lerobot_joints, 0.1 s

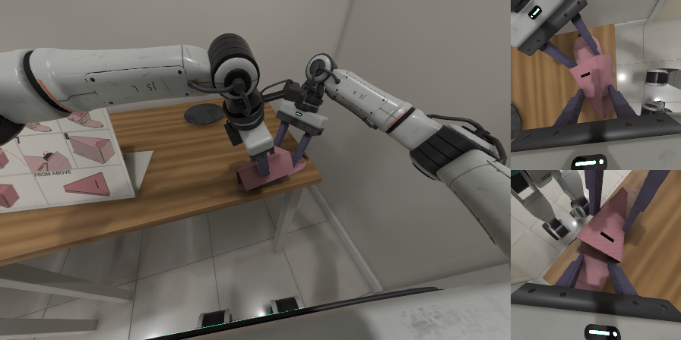R joints 74 31 -63 70 -84 103 -88, 503 -148 18, -26 34 -90, 79 61 0, 60. L joints 101 10 -91 94 -91 77 7, 459 -70 74, 22 -19 -96, -96 -22 -18, 59. Torso joints 236. Base. Head -9 49. Camera 145 -11 402, 66 -10 -75, -15 -99 0
{"right_j1.pos": 73.8, "right_j2.pos": 31.0, "right_j3.pos": -62.6, "right_j4.pos": 70.3, "right_j5.pos": -83.5, "right_j6.pos": 102.7, "right_j7.pos": -87.8, "right_grip.pos": 47, "left_j1.pos": 100.8, "left_j2.pos": 10.2, "left_j3.pos": -91.3, "left_j4.pos": 94.3, "left_j5.pos": -91.0, "left_j6.pos": 77.3, "left_j7.pos": 7.2, "left_grip.pos": 46, "t1.pos": 235.6, "forward.pos": 0.0, "left.pos": 0.0, "turn_left.pos": 0.0, "pan.pos": -8.5, "tilt.pos": 48.6}

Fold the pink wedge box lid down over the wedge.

{"right_j1.pos": 72.8, "right_j2.pos": 31.1, "right_j3.pos": -63.0, "right_j4.pos": 70.5, "right_j5.pos": -84.2, "right_j6.pos": 101.6, "right_j7.pos": -88.0, "right_grip.pos": 47, "left_j1.pos": 103.0, "left_j2.pos": 8.3, "left_j3.pos": -93.8, "left_j4.pos": 96.9, "left_j5.pos": -94.4, "left_j6.pos": 77.2, "left_j7.pos": 11.4, "left_grip.pos": 40, "t1.pos": 235.0, "forward.pos": 0.1, "left.pos": 0.0, "turn_left.pos": 0.0, "pan.pos": -8.4, "tilt.pos": 48.6}
